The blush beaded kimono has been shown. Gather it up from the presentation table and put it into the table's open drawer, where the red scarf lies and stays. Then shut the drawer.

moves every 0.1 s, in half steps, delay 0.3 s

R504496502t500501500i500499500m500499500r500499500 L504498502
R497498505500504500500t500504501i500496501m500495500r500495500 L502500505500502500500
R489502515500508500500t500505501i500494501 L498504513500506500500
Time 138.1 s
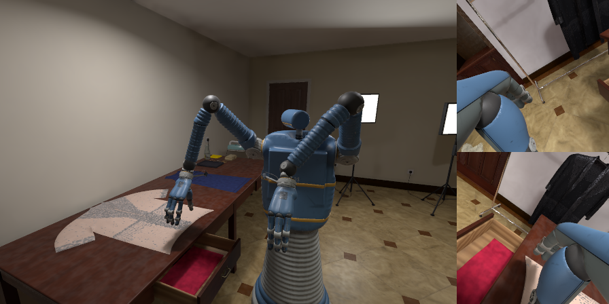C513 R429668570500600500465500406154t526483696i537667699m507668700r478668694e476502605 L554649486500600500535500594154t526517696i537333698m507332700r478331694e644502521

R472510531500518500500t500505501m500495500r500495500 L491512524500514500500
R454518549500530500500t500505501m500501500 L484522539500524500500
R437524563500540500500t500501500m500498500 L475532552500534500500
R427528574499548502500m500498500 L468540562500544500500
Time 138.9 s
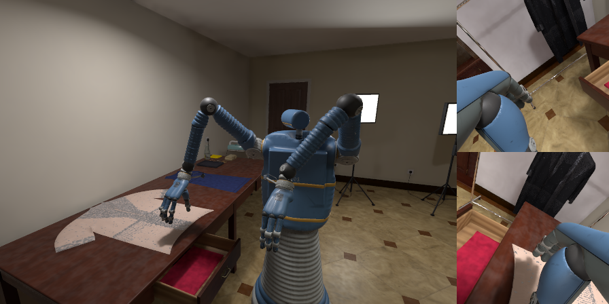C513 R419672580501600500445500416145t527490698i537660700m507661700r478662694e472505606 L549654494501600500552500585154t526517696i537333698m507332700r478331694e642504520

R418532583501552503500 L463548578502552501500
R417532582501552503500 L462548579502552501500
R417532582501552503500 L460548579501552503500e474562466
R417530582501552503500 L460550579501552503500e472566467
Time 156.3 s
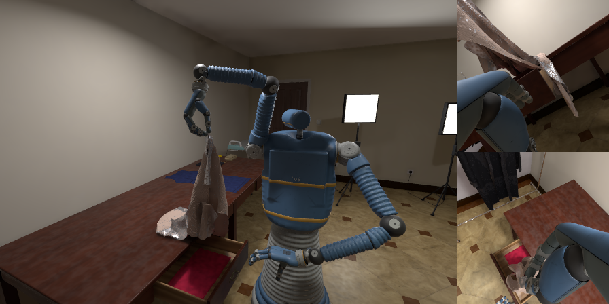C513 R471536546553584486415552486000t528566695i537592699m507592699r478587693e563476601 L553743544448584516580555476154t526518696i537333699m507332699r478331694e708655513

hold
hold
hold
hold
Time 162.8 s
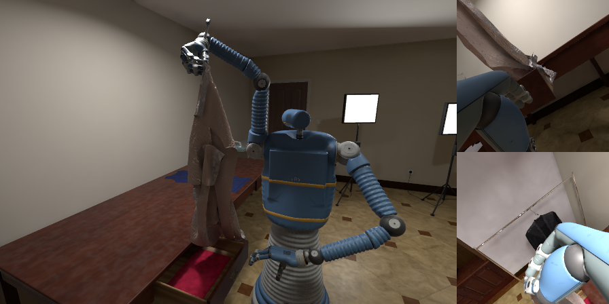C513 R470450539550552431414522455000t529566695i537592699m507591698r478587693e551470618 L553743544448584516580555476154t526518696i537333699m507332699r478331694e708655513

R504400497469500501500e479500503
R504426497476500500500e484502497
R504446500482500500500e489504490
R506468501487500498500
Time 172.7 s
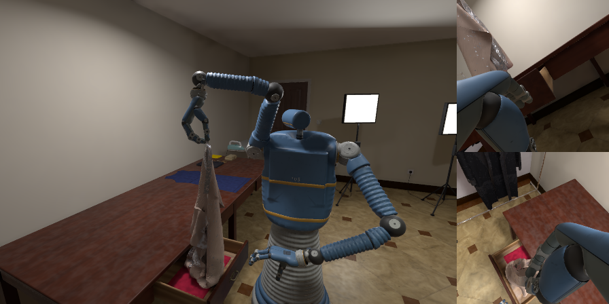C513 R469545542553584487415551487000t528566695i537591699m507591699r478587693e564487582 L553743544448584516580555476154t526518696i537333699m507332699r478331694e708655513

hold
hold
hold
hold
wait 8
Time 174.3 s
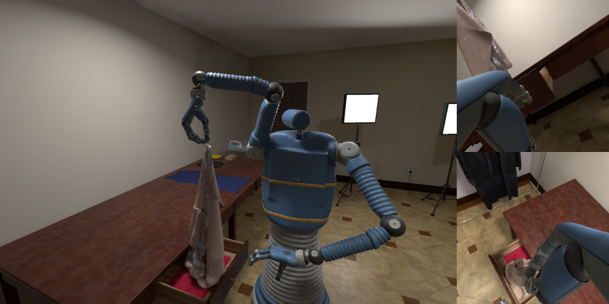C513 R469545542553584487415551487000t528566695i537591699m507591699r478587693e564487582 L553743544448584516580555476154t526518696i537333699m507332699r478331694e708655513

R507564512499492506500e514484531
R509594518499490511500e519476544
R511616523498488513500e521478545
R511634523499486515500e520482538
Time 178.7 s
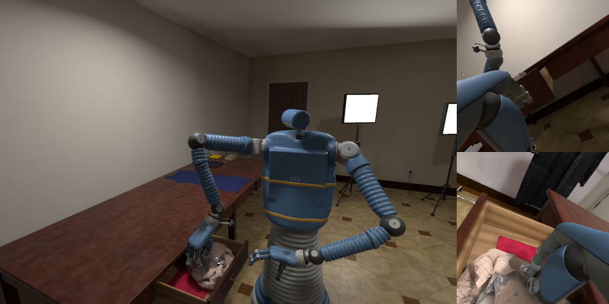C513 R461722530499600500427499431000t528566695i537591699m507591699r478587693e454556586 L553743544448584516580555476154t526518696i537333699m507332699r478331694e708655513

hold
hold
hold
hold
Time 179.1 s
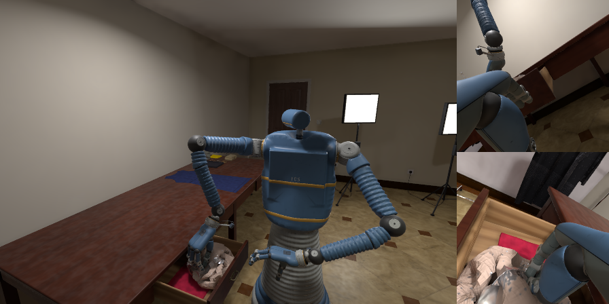C513 R461725531499600500427499431000t528566695i537591699m507591699r478587693e453560586 L553743544448584516580555476154t526518696i537333699m507332699r478331694e708655513

hold
hold
hold
hold
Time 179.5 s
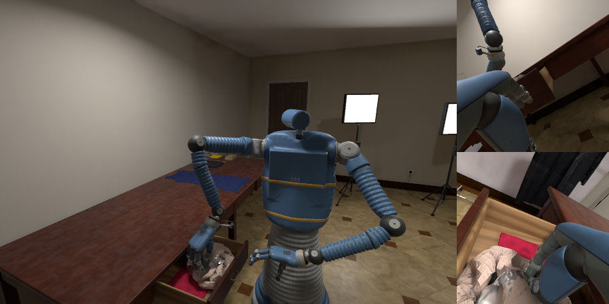C513 R461726531500600499427499431000t528566695i537591699m507591699r478587693e453560586 L553743544448584516580555476154t526518696i537333699m507332699r478331694e708655513

hold
hold
hold
R503498504t501515495m501495498r500501500
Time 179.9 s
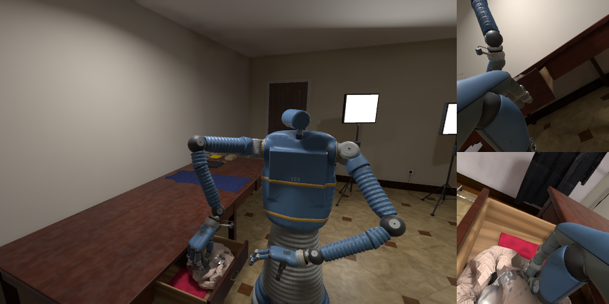C513 R461726531500600499427499431000t528566695i537591699m507591699r478587693e453560586 L553743544448584516580555476154t526518696i537333699m507332699r478331694e708655513

Rt500503498i500496498m500503499r500508501
R503494504t498483502i500512500m500514501r500511500
R503492504t498473503i500517500m500520501r500517500
R503488504t498470503i500521501m500519501r501514499
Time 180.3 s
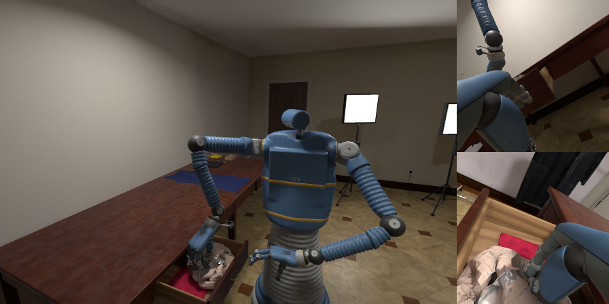C513 R461726531500600499427499431000t528566695i537591699m507591699r478587693e453560586 L553743544448584516580555476154t526518696i537333699m507332699r478331694e708655513

R503484504t499476502i500516501m500513501r500514500
R503474504t499483501i500511500m500508500
R501458503t499489501i500501500
R502432501t500500501i500500501m500501500r500499500
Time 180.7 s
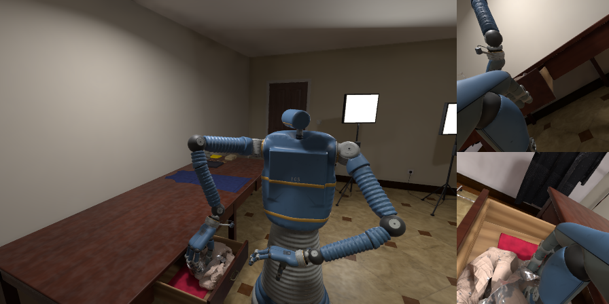C513 R461725531500600500427499431038t527545697i537608699m507610699r478604693e453559586 L553743544448584516580555476154t526518696i537333699m507332699r478331694e708655513

R502404501t501513499i500496500m500497500
R500380500t502524496i500492498m500494499e518394533
R502364501t502529494i500487497m500492498e526378539
R502358501t501518496i500492498m500495499
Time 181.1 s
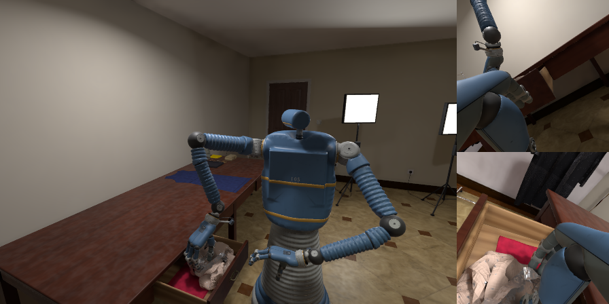C513 R461719531500600499427499431059t526532698i537616700m507617699r478611693e453555588 L553743544448584516580555476154t526518696i537333699m507332699r478331694e708655513

R502356501t499484503i500504502m500501501r500502500
R502368501
R500384500
R502416501i500502500
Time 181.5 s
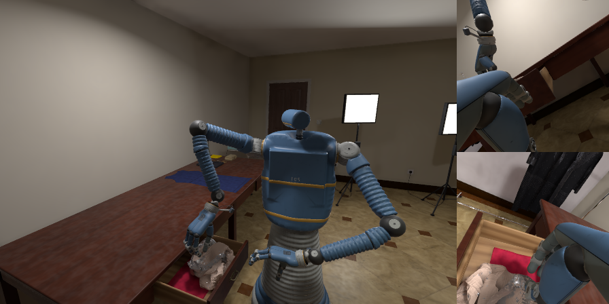C513 R461702531500600499427499431021t528560693i537604697m507609698r478611693e456538594 L553743544448584516580555476154t526518696i537333699m507332699r478331694e708655513

R500446500
hold
R500486500
hold
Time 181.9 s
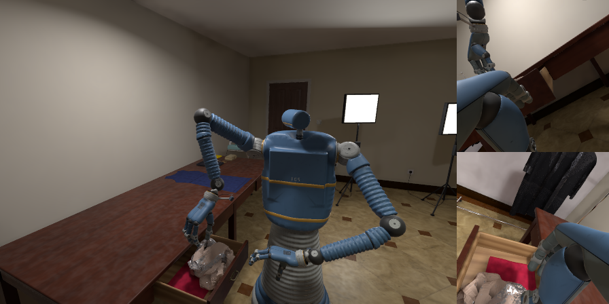C513 R461684531500600499427499431048t527538698i537611700m507612699r478612693e462521600 L553743544448584516580555476154t526518696i537333699m507332699r478331694e708655513

hold
R504494502
hold
hold
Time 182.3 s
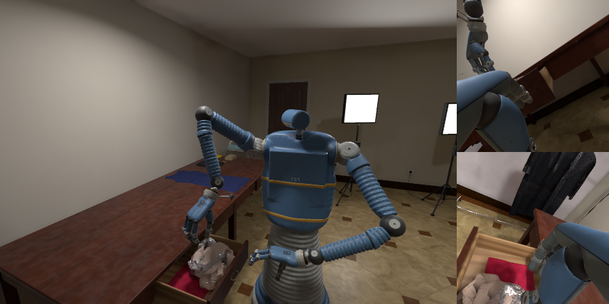C513 R461682531500600500427500431048t526538698i537612700m507612699r478612693e464518601 L553743544448584516580555476154t526518696i537333699m507332699r478331694e708655513

hold
hold
R503496499
hold
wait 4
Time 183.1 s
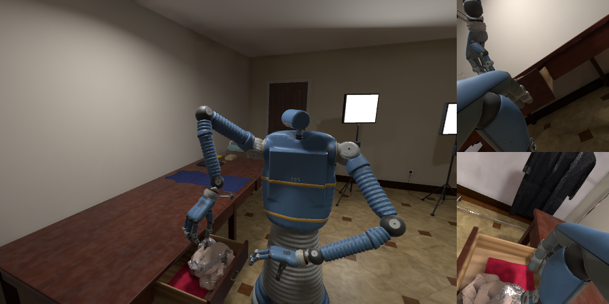C513 R461681531500600500427500431048t526538698i537612700m507612699r478612693e465517601 L553743544448584516580555476154t526518696i537333699m507332699r478331694e708655513

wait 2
L496496505
L487496509
L472496518
L456496523
L438496533
L424496539498500499500
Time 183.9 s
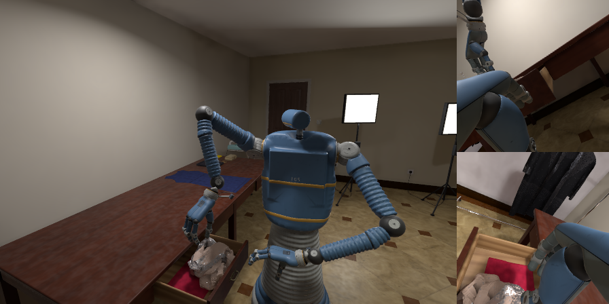C513 R461681531500600500427500431048t526538698i537612700m507612699r478612693e465517600 L552743544448584516580555476154t526518696i537333699m507332699r478331694e707655513

L407496547
L395496552
L384496558i500497499
L380496560i500496499
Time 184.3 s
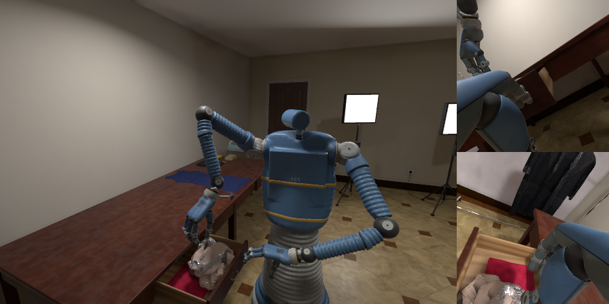C513 R461681531500600500427500431048t526538698i537612700m507612699r478612693e465517600 L544743548448584516580555476154t526518696i537335699m507332699r478331694e700657513

L379494560
L379494560i500496499
L381494559
L381494559i501495498
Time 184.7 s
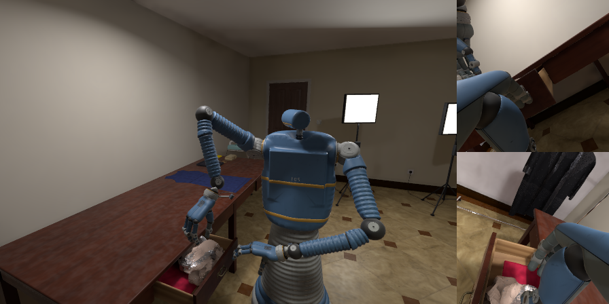C513 R461681531500600500427500431048t526538698i537612700m507612699r478612693e465517600 L528743556448584517580555476154t526518696i537335699m507332699r478331694e684660514

L383496560
L384494558i501497499
L392494555i500496499
L401494550i500497499
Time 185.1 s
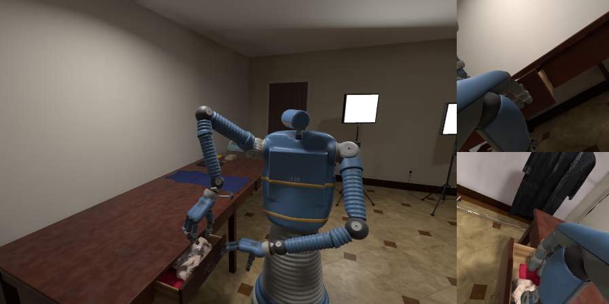C513 R461681531500600500427500431048t526538698i537612700m507612699r478612693e465517600 L510743564448584517580555475154t526518696i537334698m507332699r478331694e666662518

L411494546
L421494540
L433494534i501498499
L442494530i501499500
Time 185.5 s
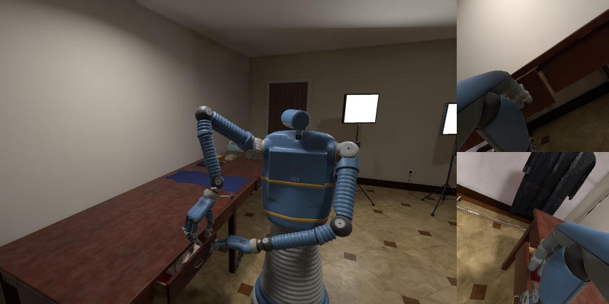C513 R461681531500600500427500431048t526538698i537612700m507612699r478612693e465517600 L491743573448584517580554475154t526518696i537333698m507332699r478331694e649662525

L453494524i501500500
L461496521
L469496518i501497498
L475498515i501499500
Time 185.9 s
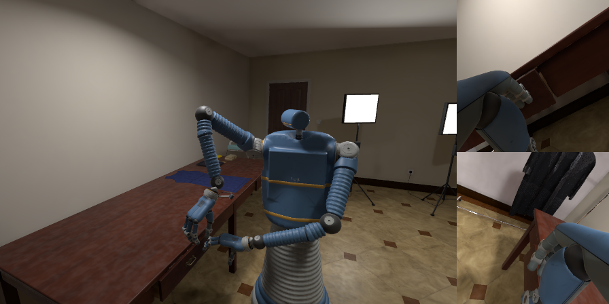C513 R461681531500600500427500431048t526538698i537612700m507612699r478612693e465517600 L480742578448584517580554475154t526518696i537334699m507332699r478331694e638662531

L481498513i500502501
L484498510i500504502
L489498508i500502500
L490498506i501499499
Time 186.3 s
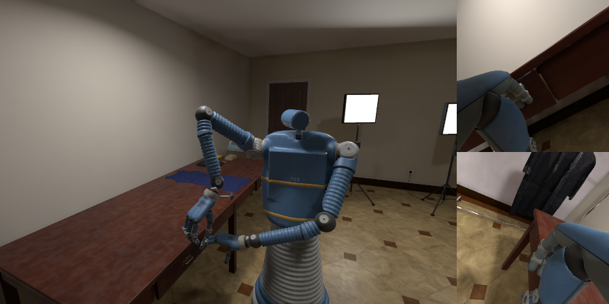C513 R461681531500600500427500431048t526538698i537612700m507612699r478612693e465517600 L476742580448584516580555476154t526518696i537335699m507332699r478331694e633662535

L493498506i501496498
L494498504i500491497
L494500504i500490497
L494498504i500488496m500498500
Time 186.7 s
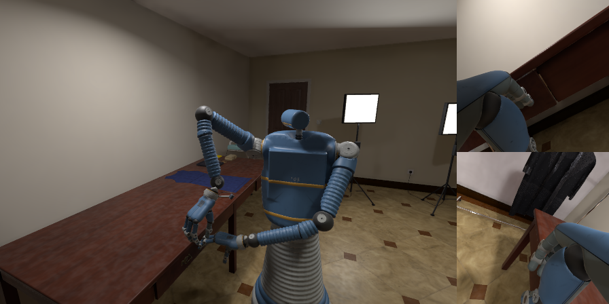C513 R461681531500600500427500431048t526538698i537612700m507612699r478612693e465517600 L473742581448584516580555476154t526518696i537343701m507333699r478331694e631662537

L494498504i500488496
Li500487496
Li500486495
L499494502i500488496
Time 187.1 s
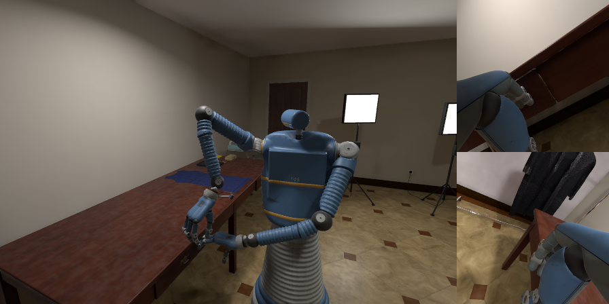C513 R461681531500600500427500431048t526538698i537612700m507612699r478612693e465517600 L472742582448584516580555476154t526518696i537340701m507332700r478331694e629662538

Li500491497
hold
Li500494498
hold
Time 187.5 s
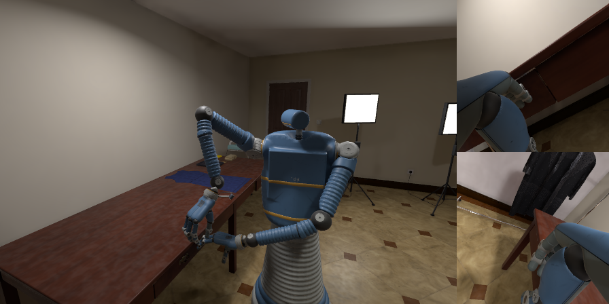C513 R461681531500600500427500431048t526538698i537612700m507612699r478612693e465517600 L472743582448584516580554475154t526518696i537331698m507332700r478331694e629661538

Li500495498
hold
Li500495498
hold
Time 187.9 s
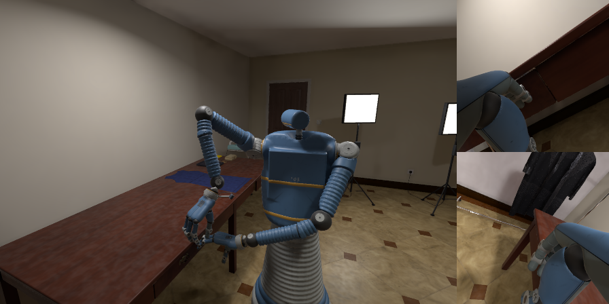C513 R461681531500600500427500431048t526538698i537612700m507612699r478612693e465517600 L472743582448584516580554475154t526517696i537331698m507332700r478331694e629661538

Li500495498
hold
Li501495498
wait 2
L511494496
L524492491
L545488479
L568484468i500499500
L585480461i500501500
L594478456
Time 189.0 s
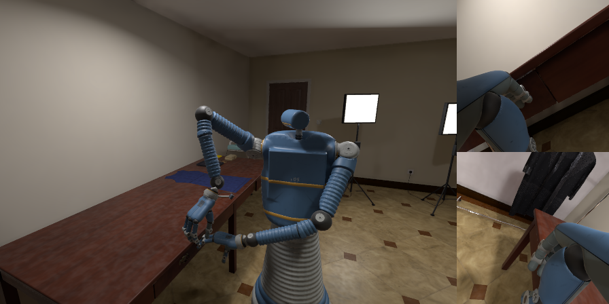C513 R461681531500600500427500431048t526538698i537612700m507612699r478612693e465517600 L472742582448584516580555476154t526518696i537332698m507332700r478331694e629661538

L590478459
L582482464
L561486474
L539490483
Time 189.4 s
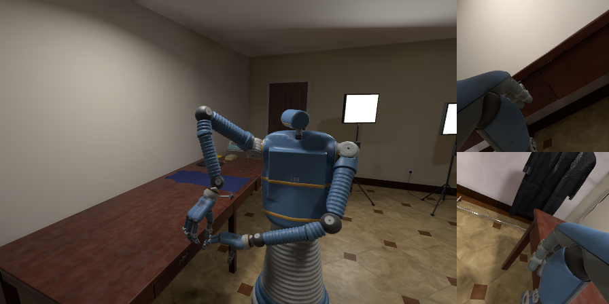C513 R461681530500600500427500431048t526538698i537612700m507612699r478612693e465517600 L483739577448584515580555476154t526518696i537333698m507332700r478331694e640661528

L521494492
hold
hold
hold
